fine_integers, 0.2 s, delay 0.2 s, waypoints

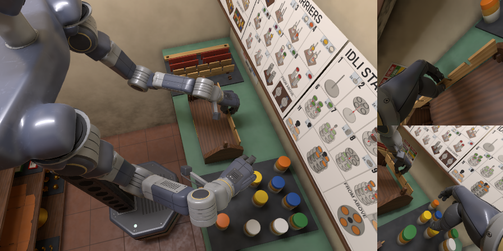R 479 -265 242, 32 20 -93, 80 48 37, 71, tips 15 4 125, 23 90 126, 6 90 125, -10 40 66, -21 39 60. L 559 54 110, 3 15 -99, -100 4 -2, 1, tips 15 -38 124, 24 -54 125, 6 -54 125, -10 -43 56, -22 -41 51. Base. Camera 308 -485 944, 6 52 -85, 97 -22 -6
47906,-26470,24218,14350,25394,4944,7092,1514,390,12477,2340,8992,12561,619,8973,12523,-988,3996,6578,-2114,3906,5955,55893,5427,11014,-20915,21705,1336,122,1535,-3779,12373,2374,-5414,12488,554,-5387,12548,-997,-4336,5571,-2169,-4150,5124,0,0,0

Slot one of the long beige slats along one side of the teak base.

47874,-26426,24251,14349,25393,4939,7153,1527,306,12472,2344,8974,12563,644,9008,12523,-975,4036,6625,-2135,3910,5924,55893,5427,10414,-21081,21558,1349,21,1612,-5065,11945,2216,-4723,12207,554,-4586,12148,-1028,-4281,5584,-2122,-4125,5151,41,-50,5
